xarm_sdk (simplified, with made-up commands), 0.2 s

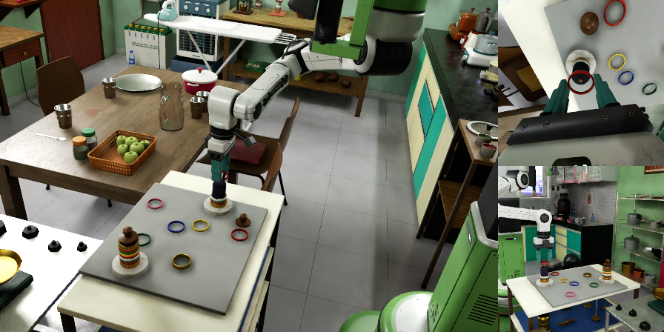R 687 25 140, 0 0 -100, 1 100 0, 48. Base. Camera 335 1036 817, 22 -83 -52, -95 -30 8
arm.set_servo_cartesian([687.2, 25.0, 140.4, -180.0, 0.0, 179.6])
arm.set_gripper_position(432)
base.move(0.0, 0.0, 0.0)

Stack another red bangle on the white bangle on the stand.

arm.set_servo_cartesian([687.4, 24.9, 139.4, -180.0, 0.0, 179.6])
arm.set_gripper_position(397)
base.move(0.0, 0.1, 0.0)
